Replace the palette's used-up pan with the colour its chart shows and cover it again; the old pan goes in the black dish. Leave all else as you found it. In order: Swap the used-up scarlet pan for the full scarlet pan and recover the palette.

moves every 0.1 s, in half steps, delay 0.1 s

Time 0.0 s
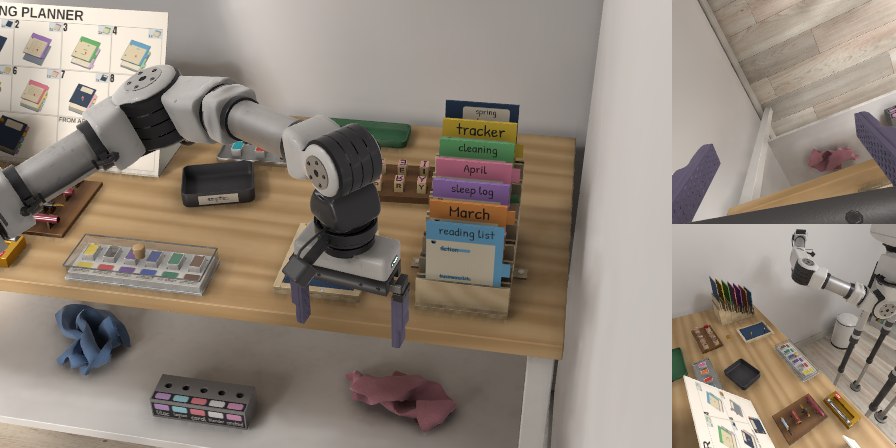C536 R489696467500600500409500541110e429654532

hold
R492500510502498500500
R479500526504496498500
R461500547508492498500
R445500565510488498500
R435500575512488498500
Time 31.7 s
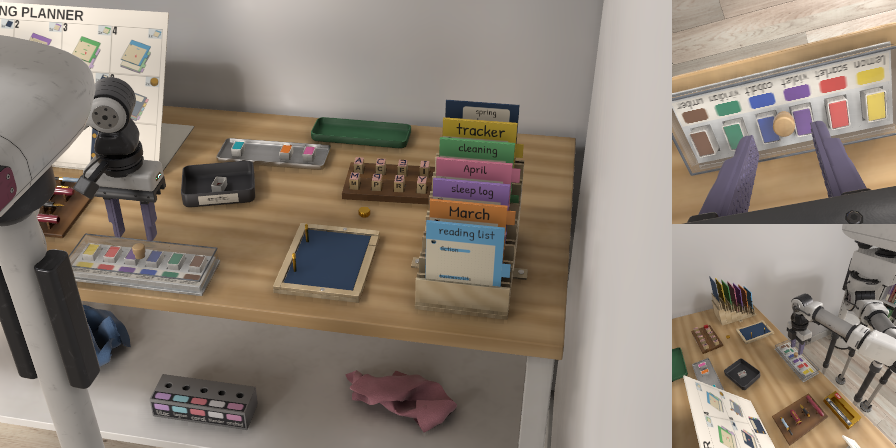C536 R405724563500600500403500523046e315676556

R500434500
R500452500e502462498
R500472500e500462494
R500488500
hold
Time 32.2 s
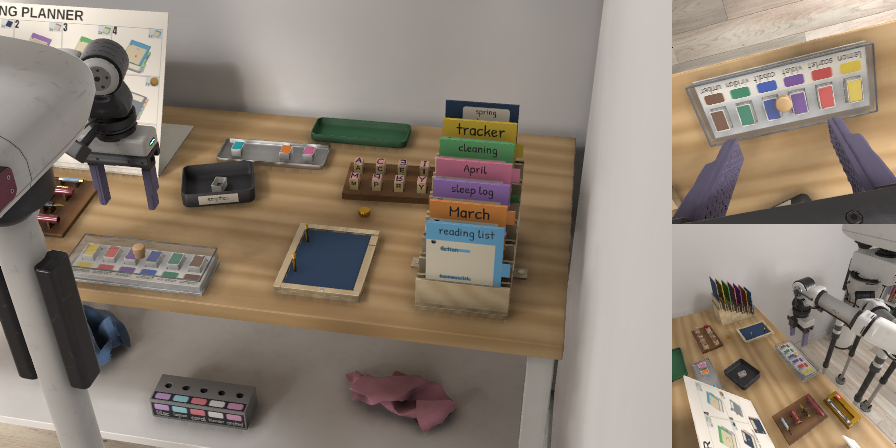C536 R404713563500600500403500523070e315667555

hold
hold
hold
hold
hold
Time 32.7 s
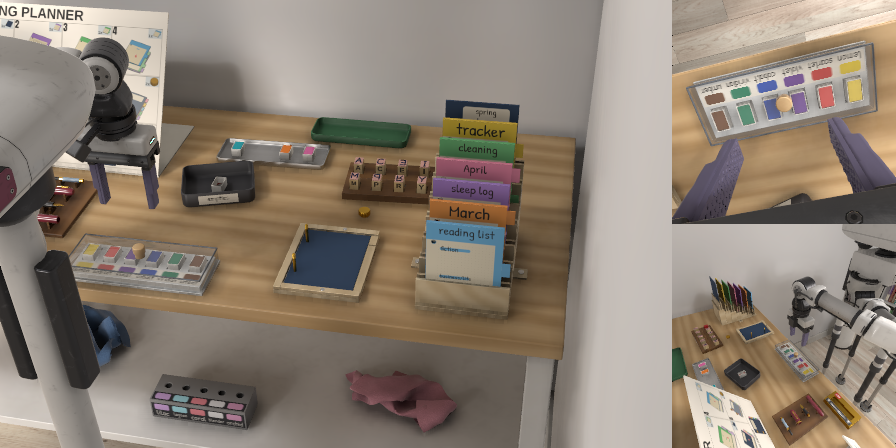C536 R404713563500600500403500523070e315668555

hold
hold
hold
hold
hold
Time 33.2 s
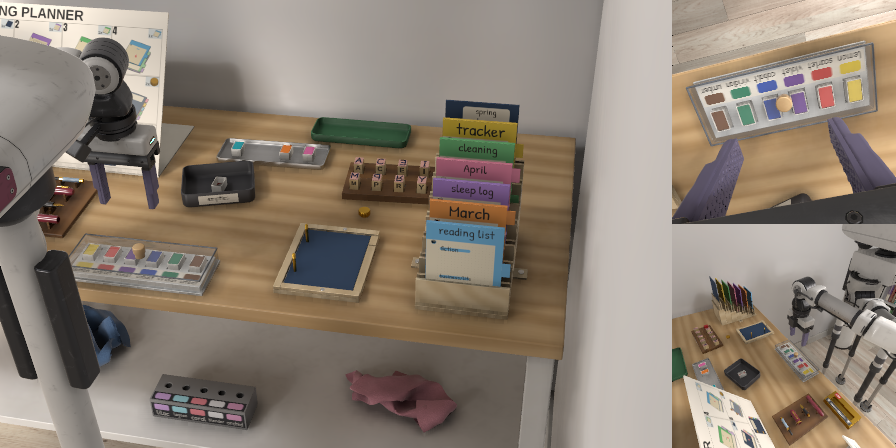C536 R404713563500600500403500523070e315668555

done
